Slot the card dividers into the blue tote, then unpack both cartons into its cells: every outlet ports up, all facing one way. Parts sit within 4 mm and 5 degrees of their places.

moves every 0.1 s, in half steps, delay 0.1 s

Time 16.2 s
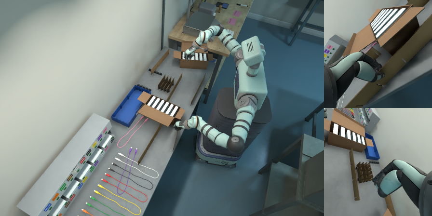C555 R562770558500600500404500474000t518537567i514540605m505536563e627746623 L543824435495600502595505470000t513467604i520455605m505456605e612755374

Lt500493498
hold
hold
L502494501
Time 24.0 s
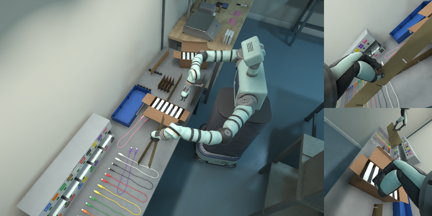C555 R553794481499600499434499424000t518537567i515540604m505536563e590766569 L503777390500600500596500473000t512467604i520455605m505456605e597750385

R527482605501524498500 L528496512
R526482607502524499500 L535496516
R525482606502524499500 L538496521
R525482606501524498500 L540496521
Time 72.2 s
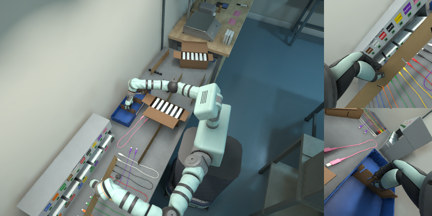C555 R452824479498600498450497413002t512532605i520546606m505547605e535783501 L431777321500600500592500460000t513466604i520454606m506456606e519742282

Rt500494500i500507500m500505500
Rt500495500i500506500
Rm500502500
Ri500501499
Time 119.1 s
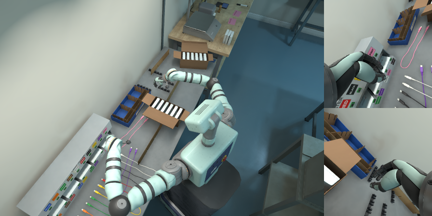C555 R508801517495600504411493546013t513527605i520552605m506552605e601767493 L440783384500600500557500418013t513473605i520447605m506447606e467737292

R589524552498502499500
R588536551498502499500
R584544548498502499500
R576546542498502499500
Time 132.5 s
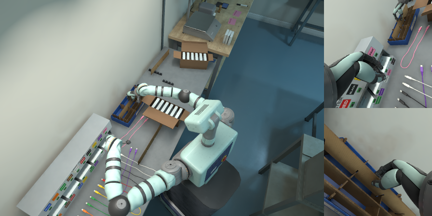C555 R454814492492600503410492543000t512534604i520545605m506545605e552770468 L440783384500600500557500418013t513473605i520447605m506447606e467737292

hold
hold
hold
R504506501
R504514501
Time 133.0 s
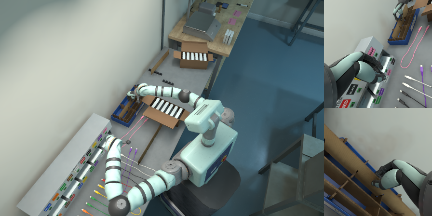C555 R454814492492600503410491543000t512534604i520545605m506545605e552770468 L440783384500600500557500418013t513473605i520447605m506447606e467737292

R504522499
R504526499
R506522500
R506514500t501506498i499498499m499497498
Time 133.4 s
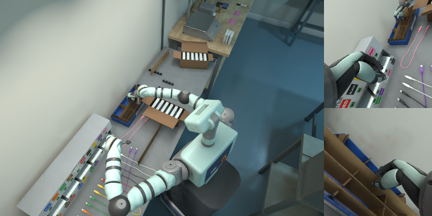C555 R454820492492600503410491543000t513534604i520545605m506545605e551772467 L440783384500600500557500418013t513473605i520447605m506447606e467737292

R506506500t500502500i500499500m500499500
Rt500499500i500501500m500501500
Rt500499500i500501500m500501500
R504496499t500498500i500502500m500502500
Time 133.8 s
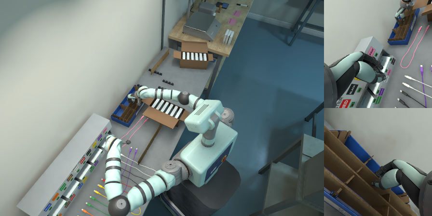C555 R454822492492600503410491543001t513533605i520546605m506546606e551774467 L440783384500600500557500418013t513473605i520447605m506447606e467737292

Rt500497500i500503500m500503500
Rt500495500i500505500m500505500
Ri500504500
hold
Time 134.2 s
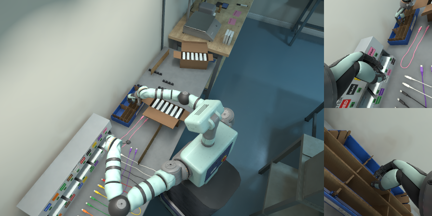C555 R454822492492600503410491543007t513530605i520549605m506549605e551774467 L440783384500600500557500418013t513473605i520447605m506447606e467737292

hold
R504494499t500499500
R504486499
R504476499
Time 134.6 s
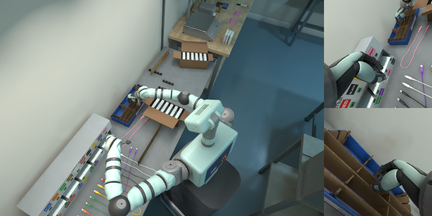C555 R454822492492600503410491543012t513527605i520552605m506552605e551774467 L440783384500600500557500418013t513473605i520447605m506447606e467737292

R504464499
R504452499
R504440499
R505430497
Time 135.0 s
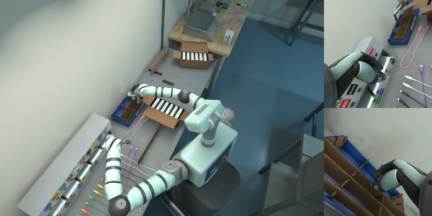C555 R454816492492600504410491543012t513527604i520552605m506552605e552771468 L440783384500600500557500418013t513473605i520447605m506447606e467737292

R504428499e496460501
R504436499
R505452497
R505468497
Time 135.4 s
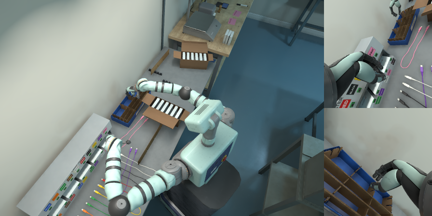C555 R454801492492600504410491543012t513527604i520552605m506552605e552763469 L440782384500600500557500418013t513473605i520447605m506447606e467736292

R504482501
hold
hold
hold
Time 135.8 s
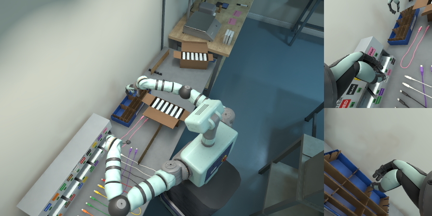C555 R454797492492600503410492543012t513527604i520552605m506552605e552761469 L440783384500600500557500418013t513473605i520447605m506447606e467736292

B500497503
B500490513
B500480526
R510496503500500500500 B500469539
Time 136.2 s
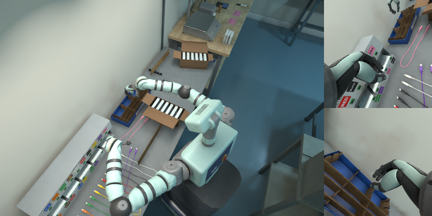C555 R452797490492600503409492541012t513527604i520552605m506552605e552761470 L441783382501600501559500419013t513473605i520447605m506447606e470736291

B500459550
B500452560
B501447567
B501443571
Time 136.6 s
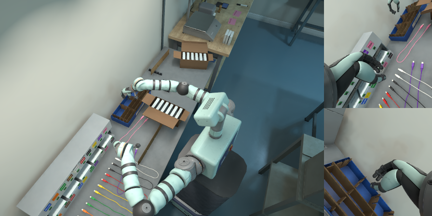C555 R447797482492600502404492526012t513527604i520552605m506552605e548761478 L454782374500600500571500430013t513473605i520447605m506447606e493737288

B501441573
B502442573
B502445569
B501450563
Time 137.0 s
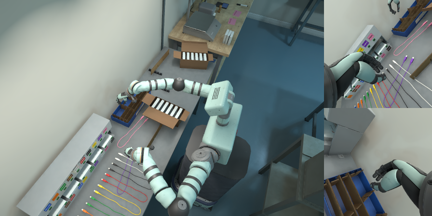C555 R441797469492600500400492504012t513527604i520552605m506552605e540761486 L471782365500600501585500448013t513473605i520447605m506447606e529737290

B500457554
B500465544
B500475532
B500486518
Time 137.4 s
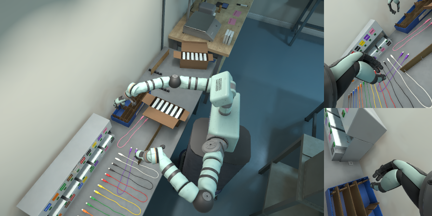C555 R439797460492600499401492488012t513527604i520552605m506552605e533761492 L485782362500600500592500461013t513473605i520447605m506447606e555736297

L500500494500500500500
hold
hold
hold
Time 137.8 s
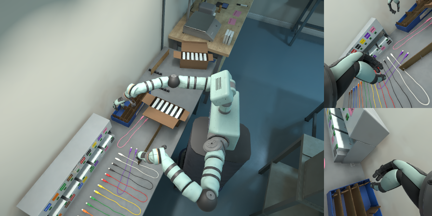C555 R438797458492600499401492486012t513527604i520552605m506552605e532761493 L486783361500600500593500463013t513473605i520447605m506447606e560736299

hold
hold
hold
hold
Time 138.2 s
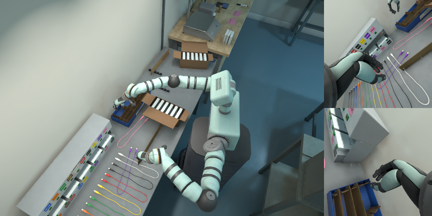C555 R438797459492600499401492486012t513527604i520552605m506552605e532761494 L486783361500600500593500463013t513473605i520447605m506447606e560736299

hold
L504496501
R508498500 L503496503
R516500494500504500500
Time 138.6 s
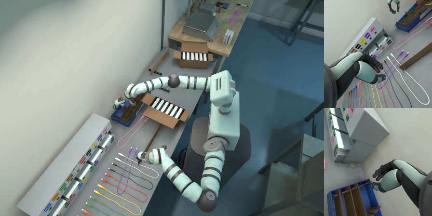C555 R438797458492600499401492486012t513527604i520552605m506552605e532761494 L486783361500600500593500463013t513473605i520447605m506447606e560736299

R528504483500508500500
R542510468500514500500
R555516457500518500500
R566518448499522498500
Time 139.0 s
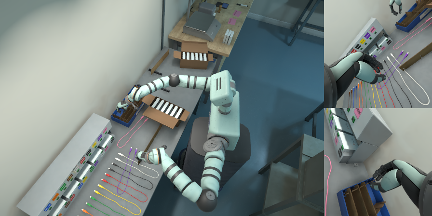C555 R443799454492600500401492492012t513527604i520552605m506552605e533762497 L486783361500600500593500463013t513473605i520447605m506447606e560736299

R572520441499524498500
R575522440499526498500
R575524438499526498500
R575524438499524498500e493502465
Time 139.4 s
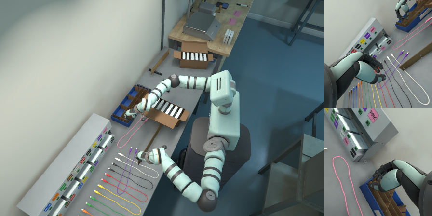C555 R460805440492600500401492513012t513527604i520552605m506552605e533765498 L486783361500600500593500463013t513473605i520447605m506447606e560736299

R575522438499524498500
R575520440501526498500
R575522440501526498500
R573522439499526498500
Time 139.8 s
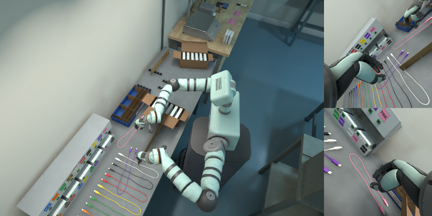C555 R476810427493600502405493531012t513527604i520552605m506552605e532766489 L486783361500600500593500463013t513473605i520447605m506447606e560736299

R570520441499524498500
R564518449501522498500
R553514459501518498500
R537508473498512499500
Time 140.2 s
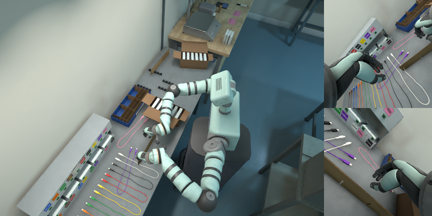C555 R491815415495600503412494547012t513527604i520552605m506552605e532766477 L486783361500600500593500463013t513473605i520447605m506447606e559737299

R523502486498508499500
R512500495
R504498499
hold
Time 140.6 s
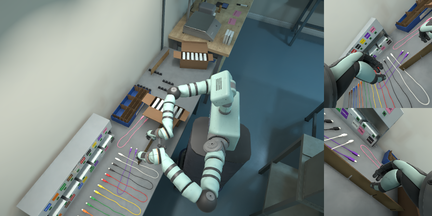C555 R494817411495600502414495551012t513527604i520552605m506552605e532766471 L486783361500600500593500463013t513473605i520447605m506447606e559737299

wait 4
R501496502
hold
hold
R501506502
R501516502
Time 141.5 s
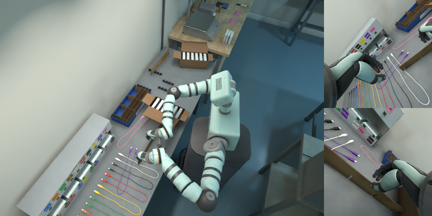C555 R494817411495600502414495551012t513527604i520552605m506552605e532766471 L486783361500600500593500463013t513473605i520447605m506447606e559737299

R503522503
R504522501
R504520501
R502516501
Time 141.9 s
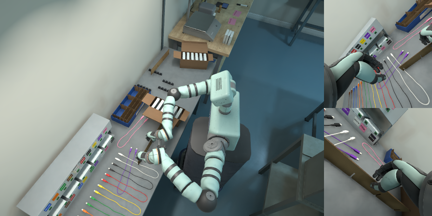C555 R494822411495600502414495551012t513527604i520552605m506552605e533769471 L486783361500600500593500463013t513473605i520447605m506447606e559737299

R501508502
hold
R503496503
Rt500503500i500498500m500497500
Rt500505500i500495500m500494500
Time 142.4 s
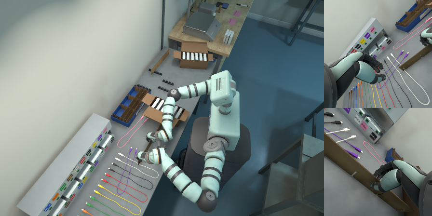C555 R494824411495600502414495551012t513527604i520552605m506552605e533770471 L486783361500600500593500463013t513473605i520447605m506447606e559737299

Rt500505500
Rt500505500i500495500m500494500
Rt500505500i500495500m500494500
Ri500495500m500497500
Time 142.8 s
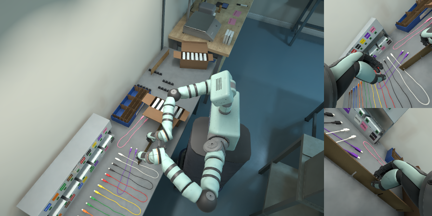C555 R494824411495600502414495551003t513531605i520547605m506546606e533770471 L486783361500600500593500463013t513473605i520447605m506447606e559737299

Rt500503499i499499500m499498499
Rt501507497i499499499m499496497
Rt501509496i499498498m499495497
hold
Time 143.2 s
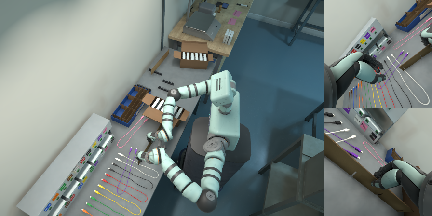C555 R494824411495600502414495551000t513532605i520545606m505545606e533770471 L486783361500600500593500463013t513473605i520447605m506447606e559737299

Rt501509497i499495498m500495498
hold
hold
hold
